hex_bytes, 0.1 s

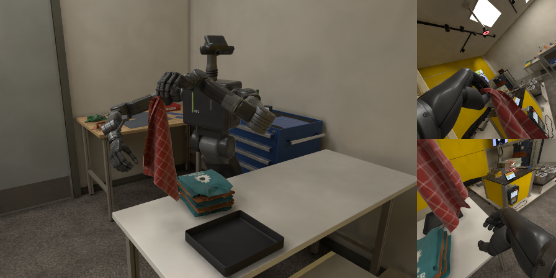R -314 490 1242, 73 66 -19, -24 0 -97, 36, tips 15 22 124, 21 72 125, 4 72 125, -12 73 122, -28 75 110. L -165 176 1115, -40 61 -68, 31 79 53, 0, tips 16 -46 121, 21 -58 125, 4 -54 123, -13 -53 122, -28 -55 109. Base. Camera 1482, 0 29 96, 100 -2 0

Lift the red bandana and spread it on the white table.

8288307D47F189D7FDA4B8008008008008008008008008008008008008008008008127E47CE807808806FFF800800800800800800800800800800800800800800800800800800
